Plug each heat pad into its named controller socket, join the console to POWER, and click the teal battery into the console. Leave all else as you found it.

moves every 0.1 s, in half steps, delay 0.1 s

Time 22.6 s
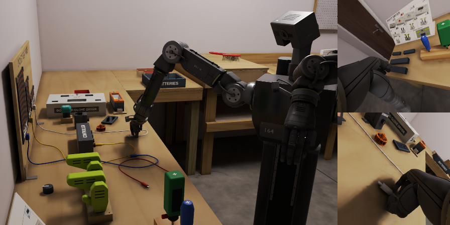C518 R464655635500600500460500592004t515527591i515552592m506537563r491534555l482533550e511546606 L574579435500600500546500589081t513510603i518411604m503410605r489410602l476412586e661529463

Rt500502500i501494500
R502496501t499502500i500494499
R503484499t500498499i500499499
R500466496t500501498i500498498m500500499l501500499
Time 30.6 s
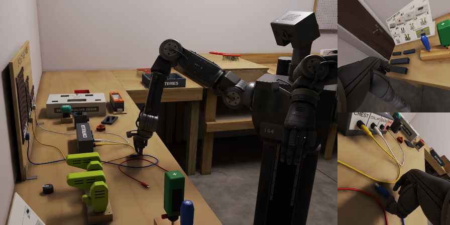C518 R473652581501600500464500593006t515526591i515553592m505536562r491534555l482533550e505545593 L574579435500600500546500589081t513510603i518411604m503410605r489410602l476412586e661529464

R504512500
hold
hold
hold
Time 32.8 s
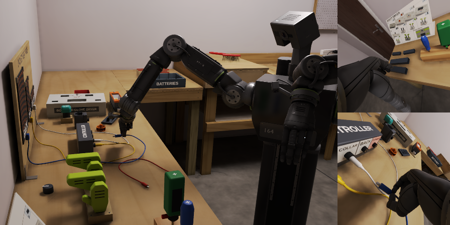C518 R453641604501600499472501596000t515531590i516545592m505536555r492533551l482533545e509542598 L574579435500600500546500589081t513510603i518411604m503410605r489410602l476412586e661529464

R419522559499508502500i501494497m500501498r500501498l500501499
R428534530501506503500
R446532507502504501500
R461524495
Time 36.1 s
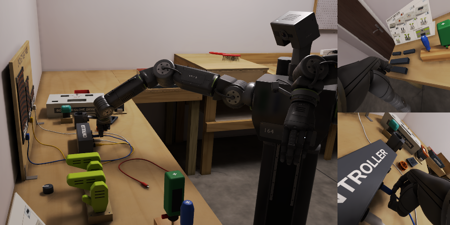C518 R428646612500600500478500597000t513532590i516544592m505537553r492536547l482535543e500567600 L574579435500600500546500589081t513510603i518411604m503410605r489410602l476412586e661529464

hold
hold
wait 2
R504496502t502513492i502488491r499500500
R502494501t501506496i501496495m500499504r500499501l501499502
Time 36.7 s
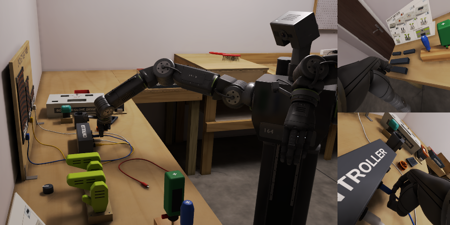C518 R428646612500600500478500597000t514532590i516544592m505537553r492536547l482535543e501566600 L574579435500600500546500589081t513510603i518411604m503410605r489410602l476412586e662529464

Rt500497499i499505499m500500505r500499505l500499504
R503490499t501494500i499508500m500498507r500498508l500499506
R507476494t501493501i498509501m500500506l500499505
R514460485500496500500i498506501e508456493
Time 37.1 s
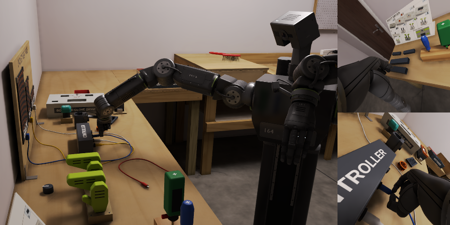C518 R428646613500600500478500597000t514530590i516548591m505537558r492534551l482533547e501566600 L574579435500600500546500589081t513510603i518411604m503410605r489410602l476412586e661529464

R524454467500484500500t500498500i500502500
R534458452500468500500l500500501
R542472440500458500500i500499500
R544484435498454499500
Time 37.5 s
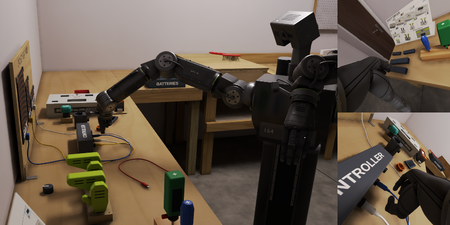C518 R432639607500600500467500595007t515525590i515554592m505537562r492534555l482533550e504553599 L574579435500600500546500589081t513510603i518411604m503410605r489410602l476412586e661529464

R546494431498452499500
R545496428498452499500
R545498428500452500500
R545498428498452499500
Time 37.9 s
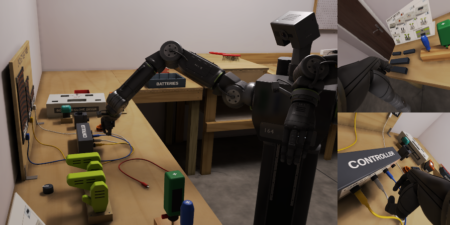C518 R438638597500600500446500584007t515525590i515553592m505537562r492534555l482533550e507547599 L574579435500600500546500589081t513510603i518411604m503410605r489410602l476412586e661529464

R545498428498452499500
R544498430498452499500
R544498430500452500500
R544498430500452500500
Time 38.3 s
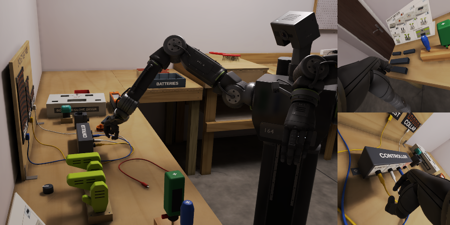C518 R445638584500600500425500566007t515525590i515553592m505537562r492534555l482533550e509541598 L574579435500600500546500589081t513510603i518411604m503410605r489410602l476412586e661529464

R545498428500452500500e509484495
R545498428498452499500e507486494
R545498428498452499500
R544498430498452499500
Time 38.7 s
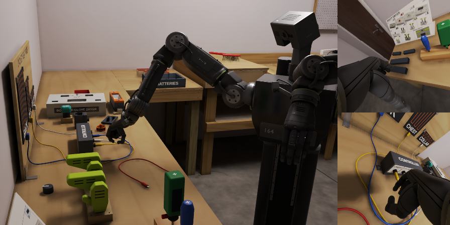C518 R453638571500600500408500540007t515525590i515553592m505537562r492534555l482533550e511538598 L574579435500600500546500589081t513510603i518411604m503410605r489410602l476412586e661529464

R542498429498452499500
R542498429498452499500
R545498428500452500500
R545498428500452500500
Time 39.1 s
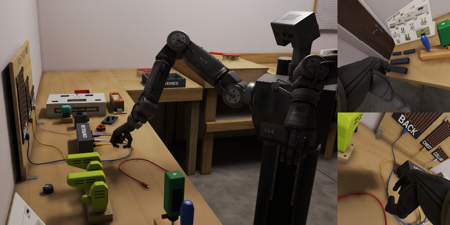C518 R459638559500600500401500513007t515525590i515553592m505537562r492534555l482533550e512538598 L574579435500600500546500589081t513510603i518411604m503410605r489410602l476412586e661529464

R544498430500452500500
R544498430498452499500e494504493
R544498430498452499500
R545498428498452499500
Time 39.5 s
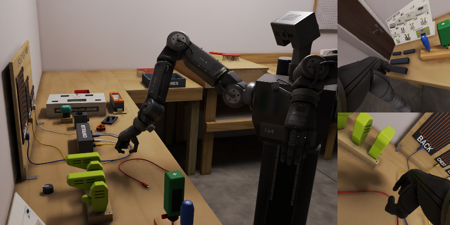C518 R466638547500600500401500485007t515525590i515553592m505537562r492534555l482533550e511538597 L574579435500600500546500589081t513510603i518411604m503410605r489410602l476412586e661529464

R545498428498452499500
R544500430500452500500
R544502430500452500500
R543506432498452499500
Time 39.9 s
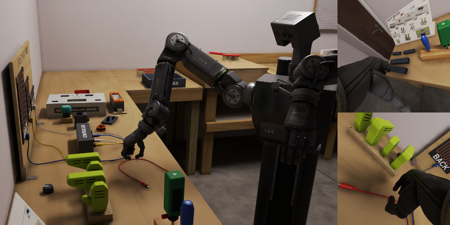C518 R474638535500600501409501459007t515525590i515553592m505537562r492534555l482533550e509540596 L574579435500600500546500589081t513510603i518411604m503410605r489410602l476412586e661529464

R538514438498456499500e478524481
R530524450498462499500e476530484
R523536465498472499500e474542490
R515540478497482501500e475548497
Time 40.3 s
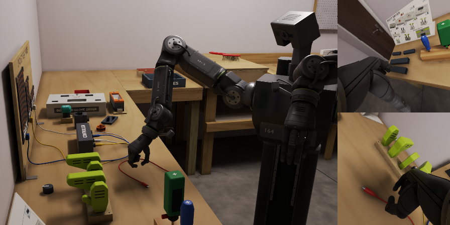C518 R479640526501600501420501439007t515525590i515553592m505537562r492534555l482533550e506543593 L574579435500600500546500589081t513510603i518411604m503410605r489410602l476412586e661529464

R510532489e481538502
Re490522502
R504504502500500500500
hold
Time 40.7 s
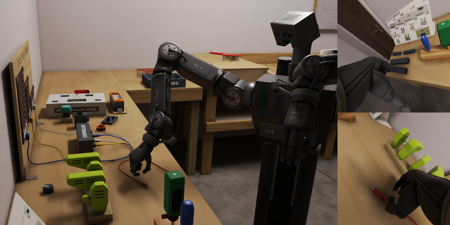C518 R480646523500600500426500433007t515525590i515553592m505537562r492534555l482533550e503549593 L574579435500600500546500589081t513510603i518411604m503410605r489410602l476412586e661529464

hold
R502498501
R500508500
R500524500
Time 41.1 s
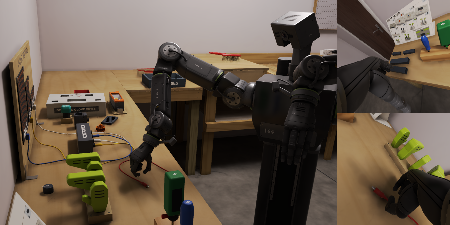C518 R481646523501600500425500433007t515525590i515553592m505537562r492534555l482533550e503549593 L574579435500600500546500589081t513510603i518411604m503410605r489410602l476412586e661529464

R500538500499500502500
R500542500
R502536501
R502526501
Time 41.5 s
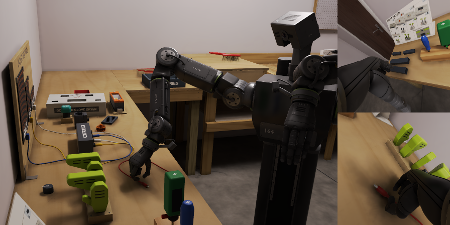C518 R480652523500600500425500433007t515525590i515553592m505537562r492534555l482533550e501557594 L574579435500600500546500589081t513510603i518411604m503410605r489410602l476412586e661529464

R504518500
hold
R502502501
hold
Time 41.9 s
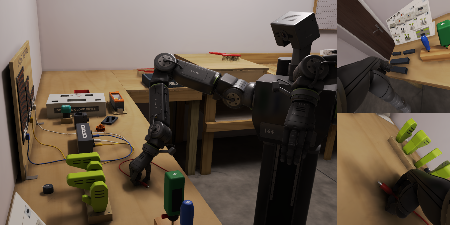C518 R480655523500600500425500433007t515525590i515553592m505537562r492534555l482533550e500560595 L574579435500600500546500589081t513510603i518411604m503410605r489410602l476412586e661529464

hold
Rt500502500i501497499
R501496503t500504501i501495500
Rt500504500i501495500
Ri500495500
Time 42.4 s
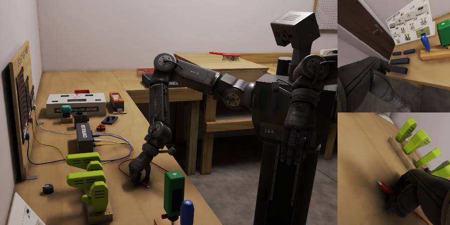C518 R480655523500600500425500433002t515528591i516549592m505537562r492534555l482533550e500560595 L574579435500600500546500589081t513510603i518411604m503410605r489410602l476412586e661529464

Rt500503500i500495500
R502494501i501495500
R502482501t500503500i501497500
R502462501500502500500t500501498i500498498
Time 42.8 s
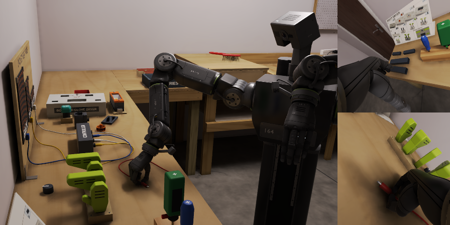C518 R480654523500600500425500433000t515530591i516545593m505537562r492534555l482533550e500559595 L574579435500600500546500589081t513510603i518411604m503410605r489410602l476412586e661529464

R504432502500514500500t500504497i500496497m500500498r500501498l501500498
R502408505500528500500t501505496i501495496m500500497r500500497
R496396522500540500500e543400489
R487402541502546501500t501506498i501495497m500500497r500500498l501500498
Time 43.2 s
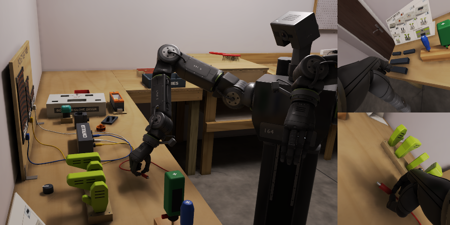C518 R480641524500600499418500443000t515531589i516544591m505537559r492534553l482533548e505547594 L574579435500600500546500589081t513510603i518411604m503410605r489410602l476412586e661529464

R477426567502548501500t500504499i500496498r500500498
R468454587500550500500i500495498m500500497r500500498l500500498
R461478601500550500500t500505498i501494497r500500498l500500498
R460490607500550500500e531474524
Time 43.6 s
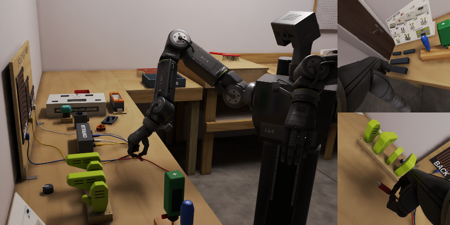C518 R475632536500600499405500468000t514531590i516544592m505537556r492534551l482533546e513536597 L574579435500600500546500589081t513510603i518411604m503410605r489410602l476412586e661529464

R460496607502550501500m500500498r500500498l500501498e527478517
R460498607502550501500e523482513
R460500607502550501500
R459498609502550501500m500501498r500501499l500501499
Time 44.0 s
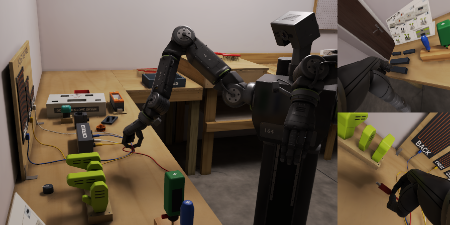C518 R469631551500600499400500492000t514531590i516544592m505537555r492534549l482534544e516533599 L574579435500600500546500589081t513510603i518411604m503410605r489410602l476412586e661529464

R459500609502550501500
R459498609502550501500
R460498607502550501500
R460498607502550501500r500501499l500501499e502496496
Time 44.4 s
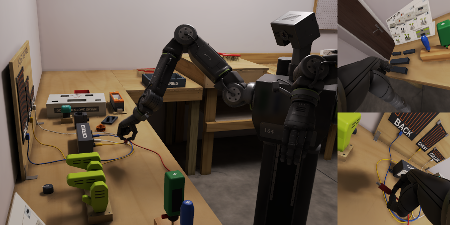C518 R462631569500600500402500521000t514531590i516544592m505538553r492534548l482535544e519531602 L574579435500600500546500589081t513510603i518411604m503410605r489410602l476412586e661529464

R460498607502550501500e497498492
R460498607502550501500
R462498608500550500500
R460498607500550500500
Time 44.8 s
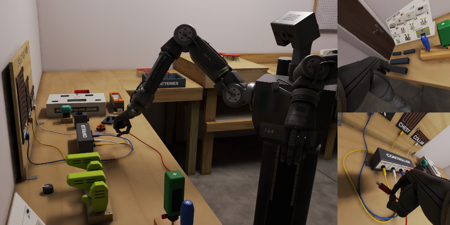C518 R454631589500600500414500551000t514531590i516544592m505538553r492535547l482536543e519531601 L574579435500600500546500589081t513510603i518411604m503410605r489410602l476412586e661529464

R460498607502550501500
R460498607502550501500
R461498605502550501500
R461498605502550501500
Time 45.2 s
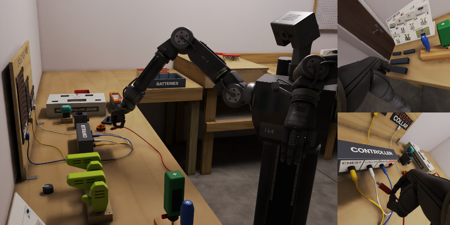C518 R447631607500600500432500573000t514531590i516544592m505538553r492535547l482536543e516535602 L574579435500600500546500589081t513510603i518411604m503410605r489410602l476412586e661529464

R459502605502548501500
R458510602502548501500
R454530587502548501500
R454552564502548501500
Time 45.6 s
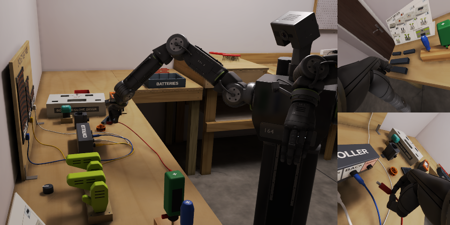C518 R441632622500600500452500588000t514531590i516544592m505538553r492535547l482536543e513541604 L574579435500600500546500589081t513510603i518411604m503410605r489410602l476412586e661529464

R457566535500544500500
R464566511502538501500
R468554498502524501500
R472538493502512501500
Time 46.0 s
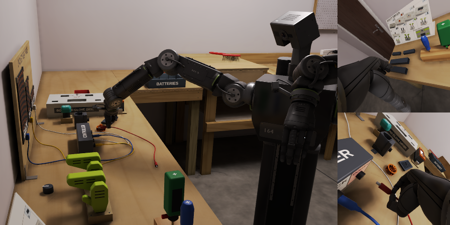C518 R432643627501600500476500597000t514531590i516544592m505538553r492535547l482536543e504560604 L574579435500600500546500589081t513510603i518411604m503410605r489410602l476412586e661529464

R482520496
R493508497
hold
hold
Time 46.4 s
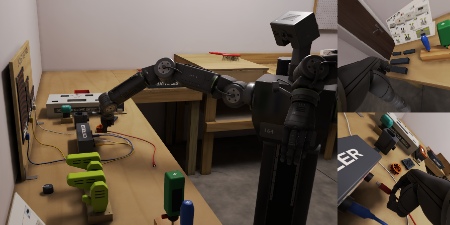C518 R430646627501600500478500598000t514531590i516544592m505538553r492535547l482536543e502565603 L574579435500600500546500589081t513510603i518411604m503410605r489410602l476412586e661529464

R502498501499500502500
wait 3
R496498498
R491498496
R489498495
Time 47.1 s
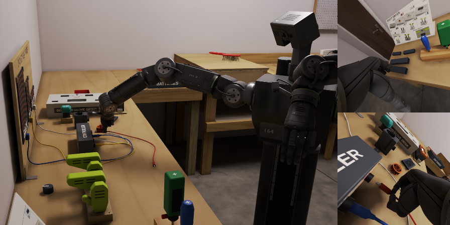C518 R429646626500600500478500598000t514531590i516544592m505538553r492535547l482536543e502566603 L574579435500600500546500589081t513510603i518411604m503410605r489410602l476412586e661529464

R491498496
R493498497
R493498497
R491498496
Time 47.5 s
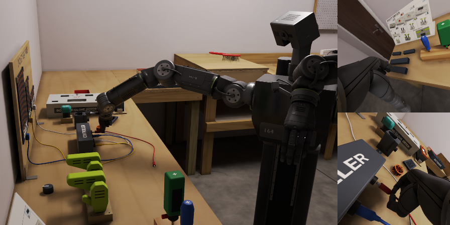C518 R427646626500600500478500598000t514531590i516544592m505538553r492535547l482536543e501569603 L574579435500600500546500589081t513510603i518411604m503410605r489410602l476412586e661529464

R491498496
R492498498
hold
hold
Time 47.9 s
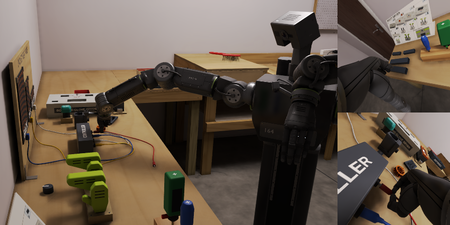C518 R426646625500600500478500598000t513531590i516544592m505538553r492535547l482536543e501571603 L575579435500600500546500589081t513510603i518411604m503410605r489410602l476412586e661529464

hold
hold
R493498497t503509496i502490494l500499500
R486496493t504513493i503487491
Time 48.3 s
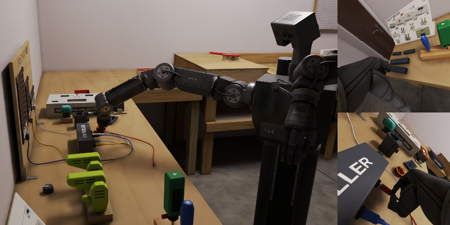C518 R426646625500600500478500598000t512531590i516544592m505538553r492535547l482536543e501572603 L574579435500600500546500589081t513510603i518411604m503410605r489410602l476412586e661529464

R477496492t504514492i503486490r499501500
R477498492
R481500493
hold
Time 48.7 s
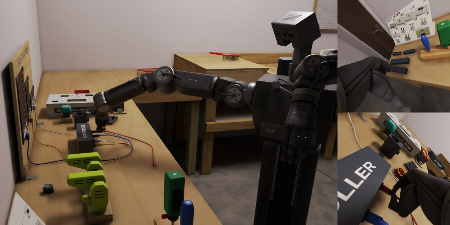C518 R423646625500600500478500598000t511532590i516545592m505538553r491536547l481535543e500577602 L575579436500600500546500589081t513510603i518411604m503410605r489410602l476412586e661529463

R495498496
R506500501
R513500502
R514500502
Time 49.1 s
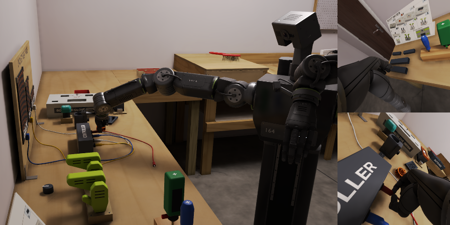C518 R424646625500600500478500598000t511532590i516545592m505538553r491536547l481535543e500574602 L575579436500600500546500589081t513510603i518411604m503410605r489410602l476412586e661529464

R513498502
hold
hold
hold
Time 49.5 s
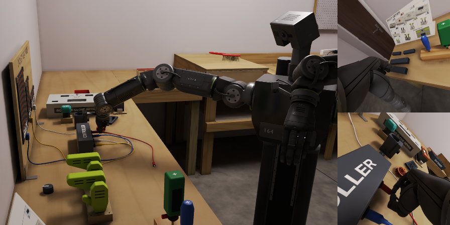C518 R424646624500600500478500598000t514532590i516544592m505538553r491536547l481535543e501572602 L574579435500600500546500589081t513510603i518411604m503410605r489410602l476412586e661529464

hold
R504496502t502512493i502488491
R503494504t502505497i501496496m500499504r501498502l501500501
R503494504t501497500i499505499m500498507r501497504l501499504
R504490502t501494501i499509500m500500506r500499504l501498507
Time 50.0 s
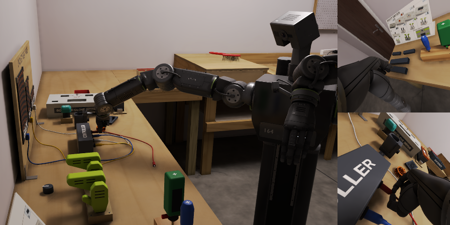C518 R425646625500600500478500598000t514531590i516544592m505537555r492535548l482535543e501572602 L574579435500600500546500589081t513510603i518411604m503410605r489410602l476412586e662529464

R506474496i498509500m500500505r500499503
R511456492500496500500m500500502r500500502
R518444480500482500500i499502500m500500503r500500502e515422501
R526444468500468500500r500500502
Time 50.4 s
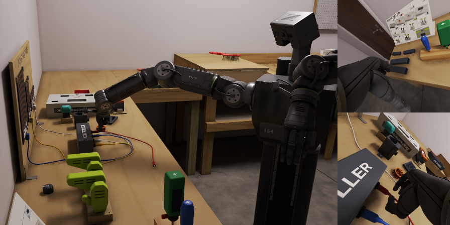C518 R425641623500600500475500597007t515526591i515554591m505536561r492534553l482533550e502566603 L574579435500600500546500589081t513510603i518411604m503410605r489410602l476412586e661529464

R537454455500458500500i500499500
R541468446500454500500r500500502
R546480440498452499500
R545490437499452497500
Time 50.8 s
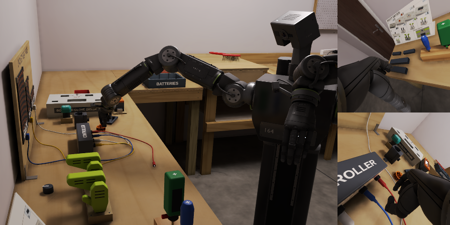C518 R431635615499600501452499588007t515525591i515553591m505537562r492534555l482533550e507550603 L574579435500600500546500589081t513510603i518411604m503410605r489410602l476412586e661529464

R545492437499452497500
R545494437498452499500
R545494437498450499500
R544494435498450499500
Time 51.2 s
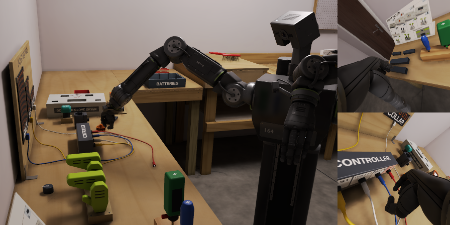C518 R437634606500600500432499573007t515525591i515553591m505537562r492534555l482533550e511543603 L574579435500600500546500589081t513510603i518411604m503410605r489410602l476412586e661529464

R544494435500450500500
R543494437500452500500
R545494437498452499500
R545494437498452499500
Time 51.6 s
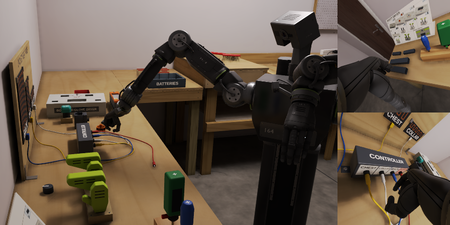C518 R445633594500600501412499548007t515525591i515553591m505537562r492534555l482533550e516536603 L574579435500600500546500589081t513510603i518411604m503410605r489410602l476412586e661529464

R545492437498452499500
R543494437498452499500
R543494437500452500500
R543494438500452500500
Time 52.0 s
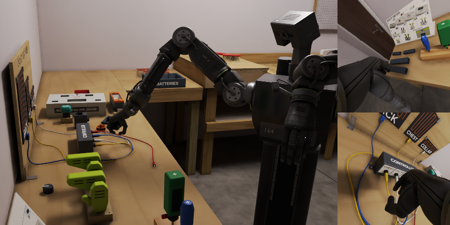C518 R451632584500600500403500526007t515525591i515553591m505537562r492534555l482533550e519534605 L574579435500600500546500589081t513510603i518411604m503410605r489410602l476412586e661529464

R540494444500456500500
R534494452498462499500
R526496464498472499500e505494498
R519496474498480499500
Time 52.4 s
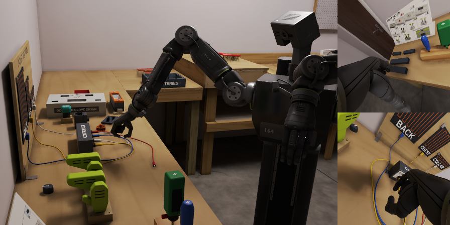C518 R457632575500600501400500501007t515525591i515553591m505537562r492534555l482533550e521533607 L574579435500600500546500589081t513510603i518411604m503410605r489410602l476412586e661529464

R514498485
hold
R504498500500498500500
hold
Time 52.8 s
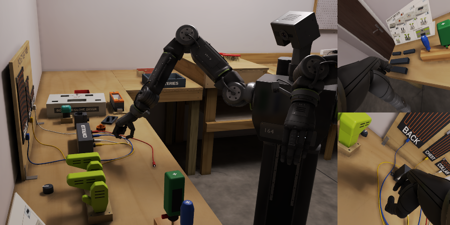C518 R459632572500600500400500494007t515525591i515553591m505537562r492534555l482533550e522532606 L574579435500600500546500589081t513510603i518411604m503410605r489410602l476412586e661529464

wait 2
B502503496
B509510485
B518521468
B528532452
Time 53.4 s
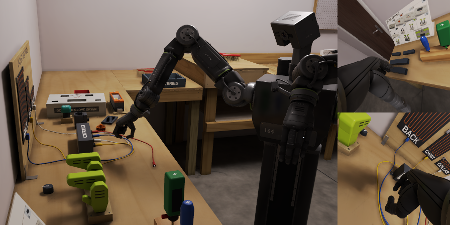C518 R460632575500600500400500497007t515525591i515553591m505537562r492534555l482533550e525532606 L572578435500600500548500588081t513510603i518411604m503410605r489410602l476412586e659529457

B536540440
B541545432
B543546429
B542545430
